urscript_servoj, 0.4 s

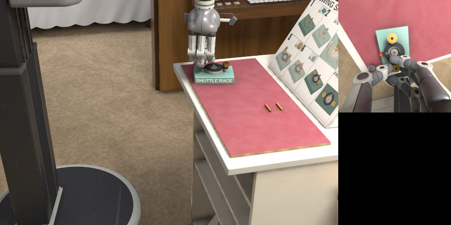R joints -59 95 -76 116 -51 -95 -107, 526 2 77, 0 1 -100, -22 -97 -1, 17, tips 0 -17 176, 30 -4 167, 0 23 177, -30 -4 167. Torso joints 910. Base. Camera 386 -1414 717, 2 86 -51, 100 -2 -1
servoj([-1.0229, 1.6502, -1.3198, 2.0197, -0.8836, -1.6592, -1.8704])
rq_move(226)
set_thumb([0.000, -0.017, 0.176])
set_index([0.030, -0.004, 0.167])
set_middle([0.000, 0.023, 0.177])
set_ring([-0.030, -0.004, 0.167])
set_torso([0.910])
set_base([0.000, 0.000, 0.0000])

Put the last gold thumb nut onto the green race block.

servoj([-0.9852, 1.5484, -1.2445, 2.0100, -1.0109, -1.5033, -1.0953])
rq_move(251)
set_thumb([0.000, -0.010, 0.173])
set_index([0.030, -0.003, 0.168])
set_middle([0.000, 0.013, 0.174])
set_ring([-0.030, -0.003, 0.167])
set_torso([0.914])
set_base([0.000, 0.000, 0.0002])
